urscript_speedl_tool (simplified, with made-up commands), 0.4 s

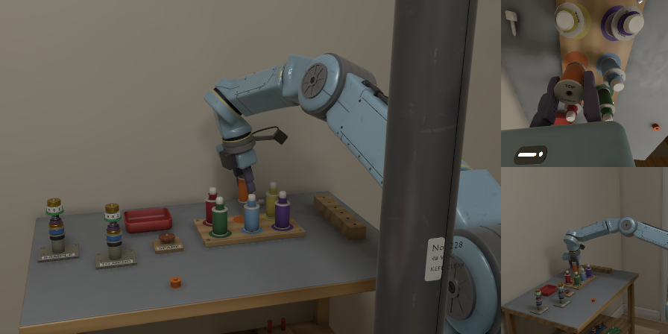R -1 401 1221, 22 97 13, 51 0 -86, 31. Base. Camera 1297, 0 28 96, 100 0 0

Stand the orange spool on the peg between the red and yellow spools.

speedl(in_tool([-0.007, -0.012, 0.009, 0.00, 0.00, 0.00]), a=5)
rq_move(160)
set_base([0.000, 0.000, 0.000])
